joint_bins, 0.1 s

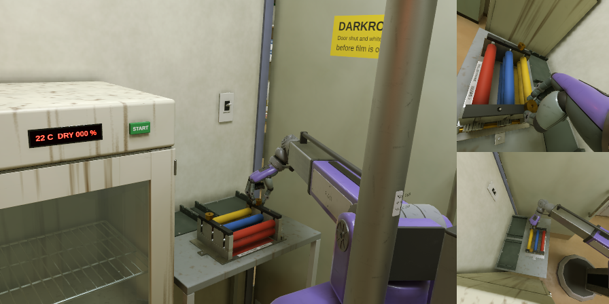R joints 24 88 250 37 -89 -92, 746 -185 112, -1 1 -100, 39 92 0, 18, tips 15 30 121, 23 63 122, 5 64 122, -8 30 73, -17 31 64. Torso joints 695. Base. Camera -357 568 652, 84 -47 -26, -48 -88 5

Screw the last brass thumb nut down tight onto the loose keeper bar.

127 128 112 121 151 162 10 127 126 130 129 129 128 128 130 129 128 128 126 128 128 127 128 128 128 128
